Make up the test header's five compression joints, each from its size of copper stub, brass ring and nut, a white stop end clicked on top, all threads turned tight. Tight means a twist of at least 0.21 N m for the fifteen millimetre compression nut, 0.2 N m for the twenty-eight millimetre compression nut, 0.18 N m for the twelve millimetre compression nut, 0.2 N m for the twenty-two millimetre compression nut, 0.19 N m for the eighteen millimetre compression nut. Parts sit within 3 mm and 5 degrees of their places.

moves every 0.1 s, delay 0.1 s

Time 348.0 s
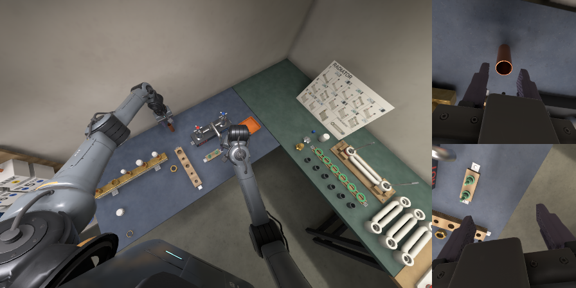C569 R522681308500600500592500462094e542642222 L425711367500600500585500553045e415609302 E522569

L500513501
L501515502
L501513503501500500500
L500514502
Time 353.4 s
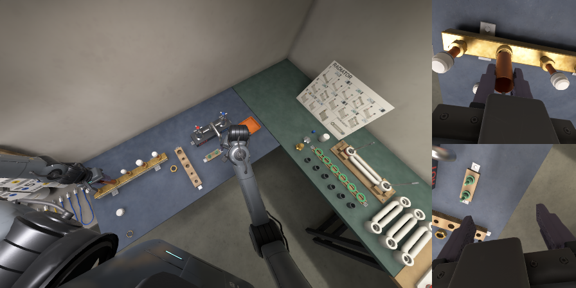C569 R522681308500600500592500462094e542642222 L355702276500600500585500553027e356557267 E522569

L500504500
L501504500
L501504500
L500504500
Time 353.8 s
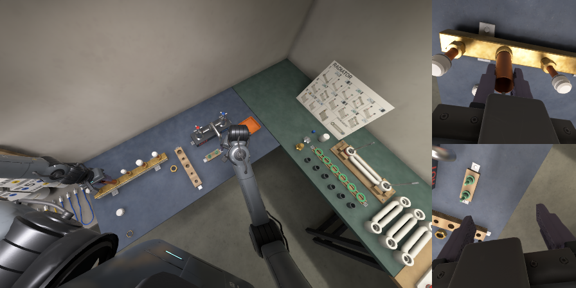C569 R522681308500600500592500462094e542642222 L356704276500600500585500553027e356559266 E522569

L499505500
L500505500
L500505500
L500505500
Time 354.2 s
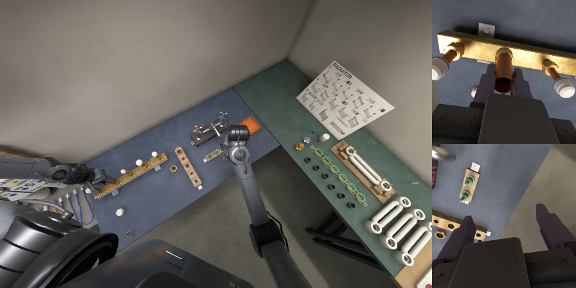C569 R522681308500600500592500462094e542642222 L355706276500600500585500553027e355561266 E522569

L500505500
L500504500
L500503500
L500503500
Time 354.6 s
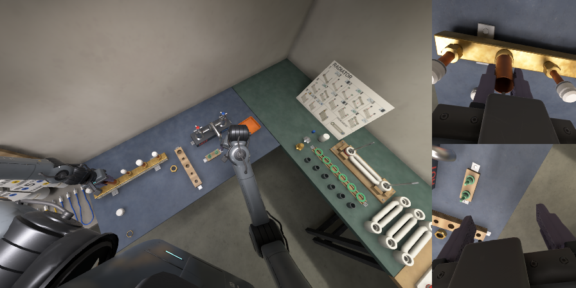C569 R522681308500600500592500462094e542642222 L355709276500600500585500553027e355563266 E522569

L500503500
L500500500
hold
hold
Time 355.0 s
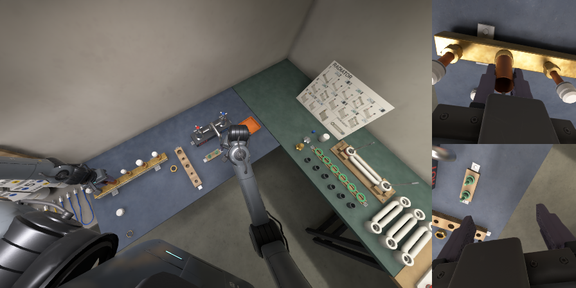C569 R522682308500600500592500462094e542642222 L355709276500600500585500553027e355564266 E522569

hold
hold
hold
L500500500500500500510
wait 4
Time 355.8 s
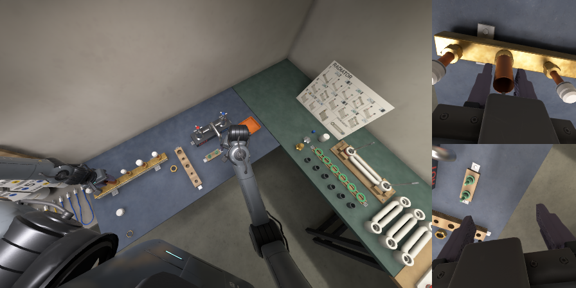C569 R522681308500600500592500462094e542642222 L355709276500600500585500553037e355564266 E522569

hold
L500498500
L500490500
L500482499500500500511
L501476497
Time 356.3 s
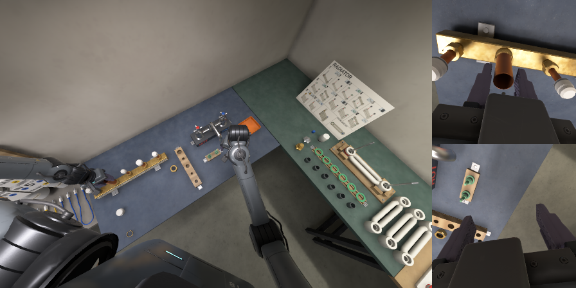C569 R522681308500600500592500462094e542642222 L355706276500600500585500553037e355562266 E522569

L504477491
L510486476
L516498462
L520509451
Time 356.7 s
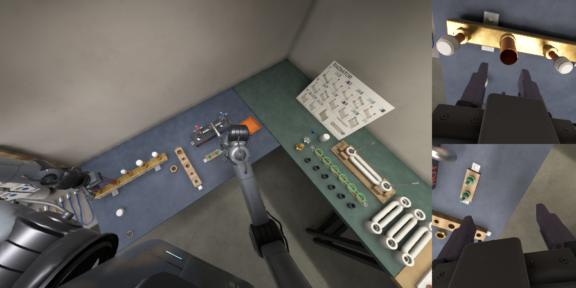C569 R522681308500600500592500462094e542642222 L358698269500600500585500553048e357553267 E522569

L522516446
L523524446
L522529447
L521531448
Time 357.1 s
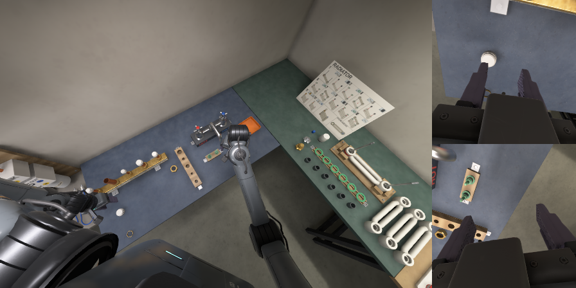C569 R522681308500600500592500462094e542642222 L368706246500600500585500553048e355562265 E522569

L521531448
L521530449
L520529452
L517525458
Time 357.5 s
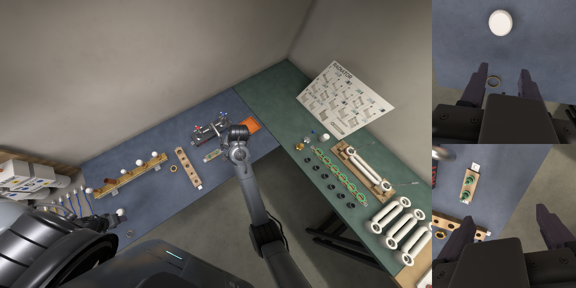C569 R522681308500600500592500462094e542642222 L377720223500600500585500553048e353582256 E522569

L514520466
L510513477
L505507487
L502503495
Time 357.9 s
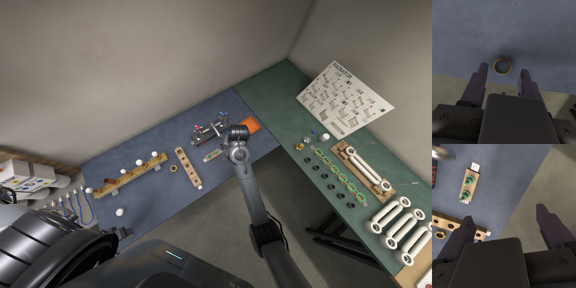C569 R522681308500600500592500462094e542642222 L383728210500600500585500553048e354596247 E522569

hold
hold
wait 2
L500509500
L500518500
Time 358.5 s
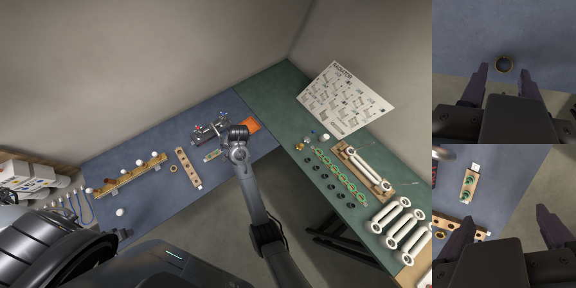C569 R522681308500600500592500462094e542642222 L383728209500600500585500553048e355598246 E522569

L501519500
L500515500
L499508499
hold
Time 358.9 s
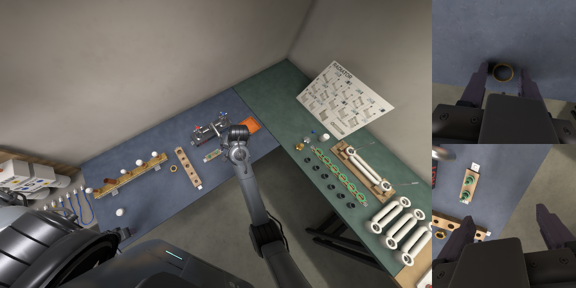C569 R522681308500600500592500462094e542642222 L383735209500600500585500553048e357603244 E522569

L500500500
L500500500500500500460
L500500500500500500460
L500500500500500500460
hold
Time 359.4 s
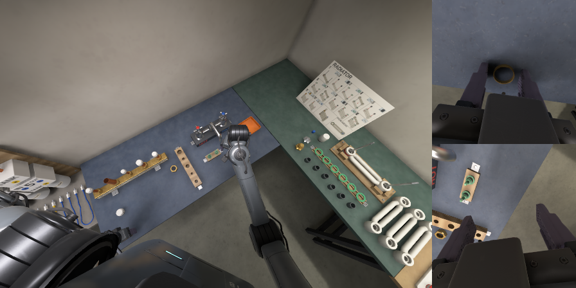C569 R522681308500600500592500462094e542642222 L383736209500600500585500553048e357603243 E522569

hold
L500500500500500500463
hold
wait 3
L500491501
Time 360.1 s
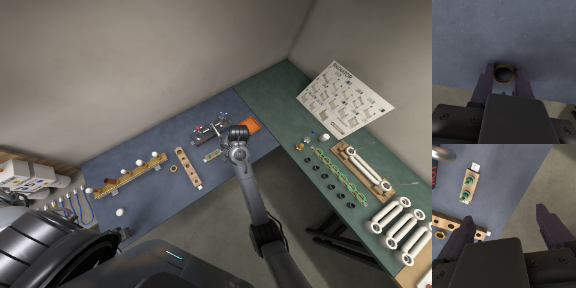C569 R522681308500600500592500462094e542642222 L383736209500600500585500553031e357603243 E522569

L498482505
L492476518
L487474532
L482471544
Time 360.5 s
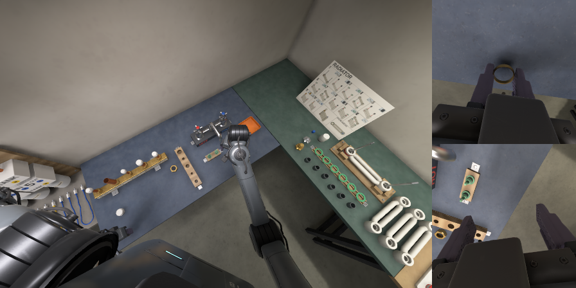C569 R522681308500600500592500462094e542642222 L381729212500600500585500553031e355597247 E522569

L479469549
L478468552
L479468553
L479467553
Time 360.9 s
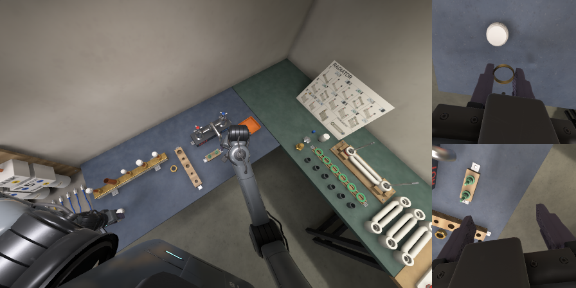C569 R522681308500600500592500462094e542642222 L373716233500600500585500553031e353577259 E522569

L479467552
L478470552
L478475553
L480486548
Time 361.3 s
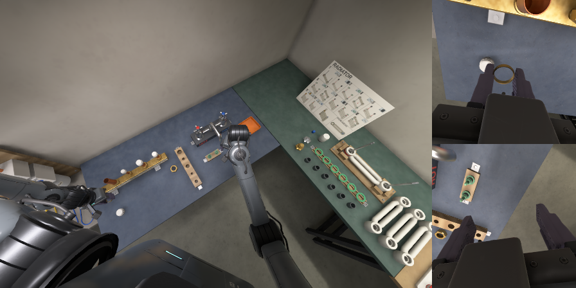C569 R522681308500600500592500462094e542642222 L363702256500600500585500553031e356557266 E522569

L483496541
L489503529
L493504517
L497503507
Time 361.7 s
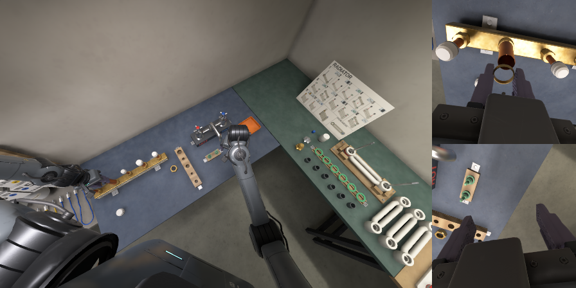C569 R522681308500600500592500462094e542642222 L356698274500600500585500553031e357553267 E522569

hold
hold
hold
L500501500
L500503500
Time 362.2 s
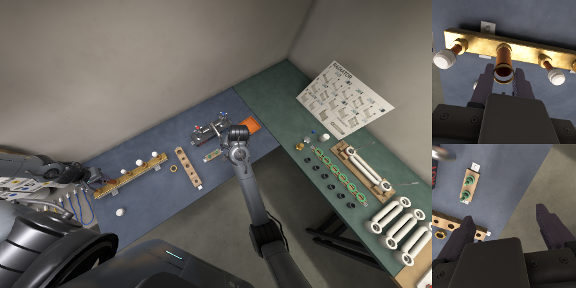C569 R522681308500600500592500462094e542642222 L355699276500600500585500553031e357554267 E522569

L500505500
L500505500
L500504500
L500503500
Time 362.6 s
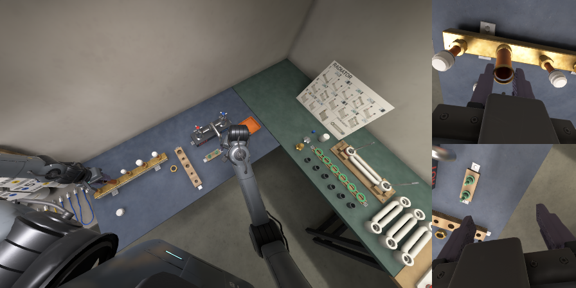C569 R522681308500600500592500462094e542642222 L355701276500600500585500553031e356556267 E522569

L500504500
L499504500
L500504500
L500504500
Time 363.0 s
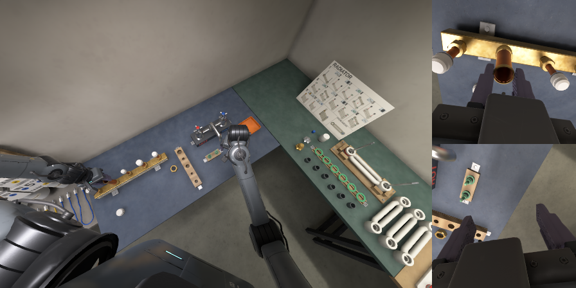C569 R522681308500600500592500462094e542642222 L355703276500600500585500553031e356558267 E522569

hold
hold
hold
L500509500
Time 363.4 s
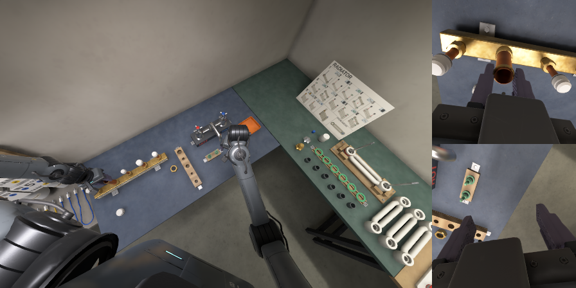C569 R522681308500600500592500462094e542642222 L355704276500600500585500553031e356559267 E522569

L500518500
L501525500
L500528500
L500524500
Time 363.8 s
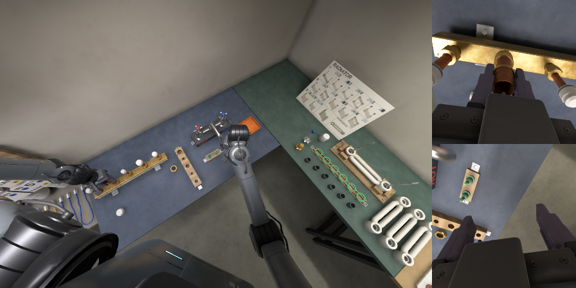C569 R522681308500600500592500462094e542642222 L355712276500600500585500553031e355566265 E522569

L500517500
L499508500
L499502500
hold
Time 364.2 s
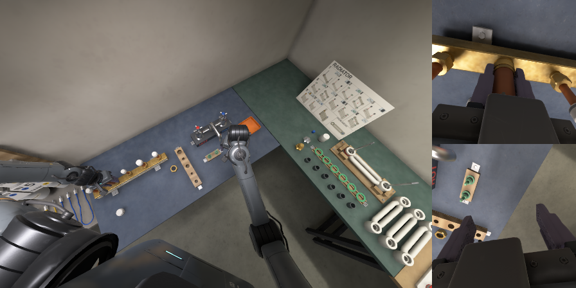C569 R522681308500600500592500462094e542642222 L355718276500600500585500553031e354574264 E522569

hold
L500501500500500500510
hold
hold
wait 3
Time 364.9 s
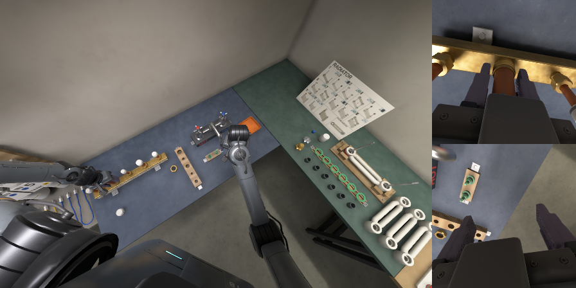C569 R522681308500600500592500462094e542642222 L355718276500600500585500553041e354574264 E522569

L500494500
L500486500
L499473500
L500458500
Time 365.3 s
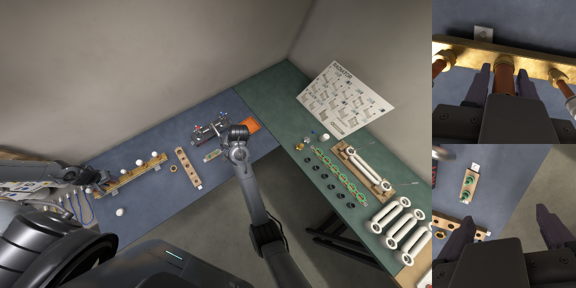C569 R522681308500600500592500462094e542642222 L355714276500600500585500553041e354571264 E522569

L504453501500501500516
L511459504500503500500
L525472507499508500500
L542483512499515500500
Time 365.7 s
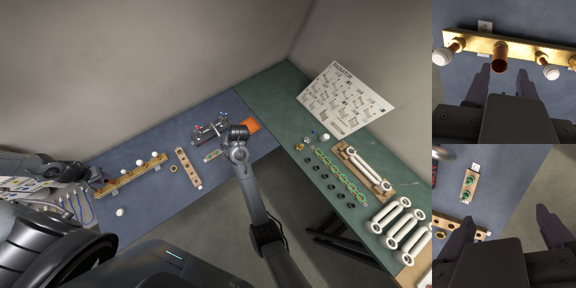C569 R522681308500600500592500462094e542642222 L359696277499600500587500550041e357552268 E522569

L554490515500519499500
L559492516500521499500
L560495517500521500500
L561500518500522500500
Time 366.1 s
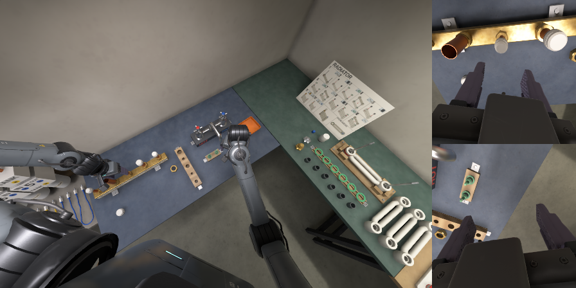C569 R522681308500600500592500462094e542642222 L382691284500600500597500523057e358550268 E522569

L559509517500521500500
L557518516500520500500
L553528515500519500500
L549536514500517500500
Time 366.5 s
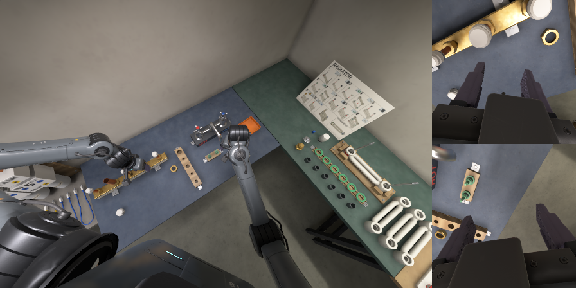C569 R522681308500600500592500462094e542642222 L408696291500600500600500491057e356573267 E522569

L543543512500515500500
L539548510500514500500
L533546508500512501500
L528539507500509501500e529537505
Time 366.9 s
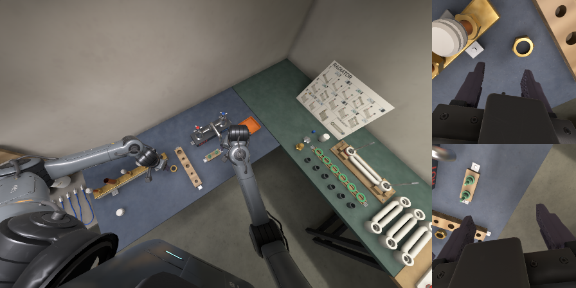C569 R522681308500600500592500462094e542642222 L426716296500600500595500469057e366607265 E522569

L520529505500507500500
L512518504500505500500
L506510501
hold
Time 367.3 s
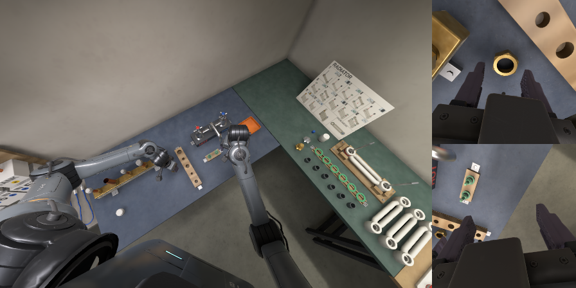C569 R522681308500600500592500462094e542642222 L434727298500600499592500460057e376619267 E522569

hold
hold
L500500500
L500501500
L500505500
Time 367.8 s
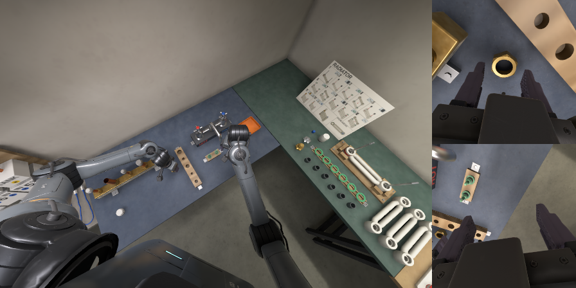C569 R522681308500600500592500462094e542642222 L434727298500600500592500460057e377620267 E522569

L500510500
L500515500
L500517501
L501513500
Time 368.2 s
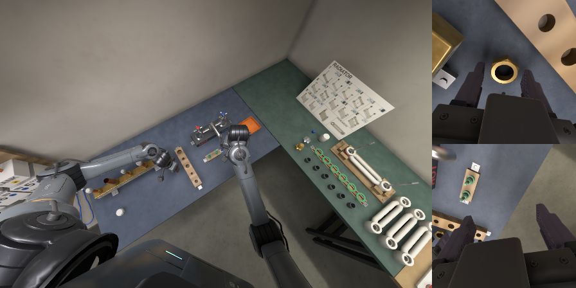C569 R522681308500600500592500462094e542642222 L434733298499600499592500460057e379622266 E522569

L500508500
L500504500
L500502500
hold
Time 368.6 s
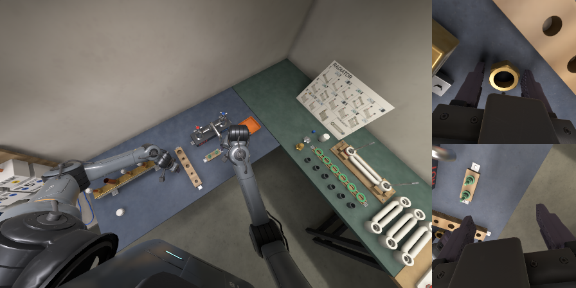C569 R522681308500600500592500462094e542642222 L434736298500600500592500460057e380624266 E522569

L500500500500500500460
L500499500500500500460
L500500500500500500460
hold
L500500500
L500499500500500500460
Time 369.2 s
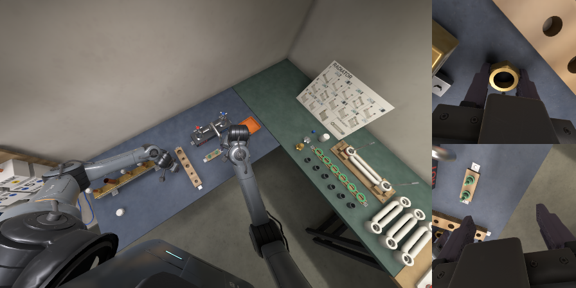C569 R522681308500600500592500462094e542642222 L434736298500600500592500460041e381624266 E522569

L500499500500500500490
L500500500500500500490
L500500500500500500490
L500500500
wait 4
L500492500
